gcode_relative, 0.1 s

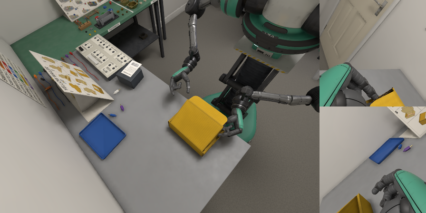R 456 -167 915, 60 76 -28, 78 -63 -4, 38, tips 15 10 124, 15 84 126, 6 43 74, -10 40 66, -21 39 60. L 488 94 887, 91 -32 -25, -32 -95 7, 0, tips 15 -39 124, 17 -52 125, 7 -45 62, -10 -43 56, -22 -42 51. Base. Camera 775 129 1559, -26 -42 -87, -72 68 -12

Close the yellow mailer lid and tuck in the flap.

T1 G91 G1 X2.5 Y-1.2 Z3.8 A-1.1 B0.1 C3.7 S38.1
